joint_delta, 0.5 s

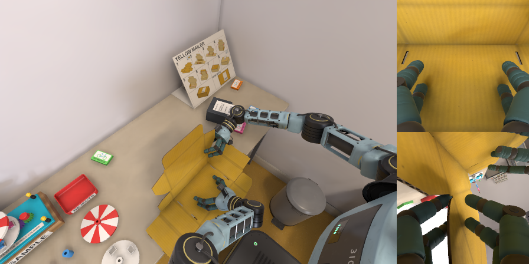R joints 59 36 -73 56 -35 66 16, 569 -102 882, 3 94 -35, -90 17 39, 16, tips 19 -21 129, 19 10 126, -19 10 126, -19 -13 127. L joints 84 6 -128 106 -161 84 38, 469 -1 809, 82 0 -57, 0 -100 0, 103, tips 19 60 131, 19 -60 131, -19 -61 131, -19 60 132. Torso joints 673. Base. Camera 331 249 1595, 38 -46 -80, -75 -66 3

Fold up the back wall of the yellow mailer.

R406598556684458450198529t500489503i500517505m500518505r500485504 L492498493486495490503501t500500500i500500500m500503501r500500500 T499 B500500500
